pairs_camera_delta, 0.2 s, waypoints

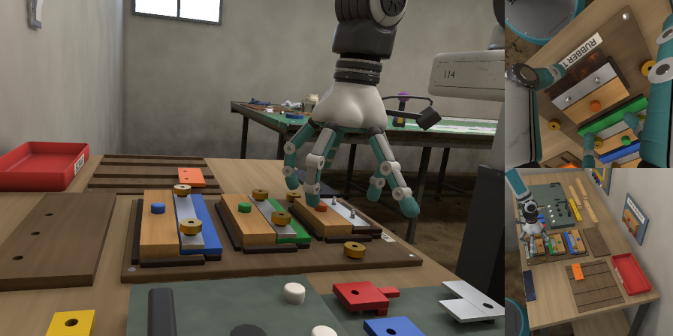R 118 31 531, -13 97 22, -96 -7 -27, 106, tips 0 -61 147, 113 -36 129, 36 49 147, -36 49 147, -113 -37 129. Base. Camera 195, 8 -97 -23

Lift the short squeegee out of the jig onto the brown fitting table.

position x=-2 y=+18 z=+4 rotation rx=+0.0 ry=-0.1 rz=+0.0 grip=+1 thumb thumb_x=+0 thumb_y=+0 thumb_z=+0 index index_x=+0 index_y=+0 index_z=+0 middle middle_x=+0 middle_y=+0 middle_z=+0 ring ring_x=+0 ring_y=+0 ring_z=+0 little little_x=+0 little_y=+0 little_z=+0 | base forward=+0 left=+0 turn_left=+0.0
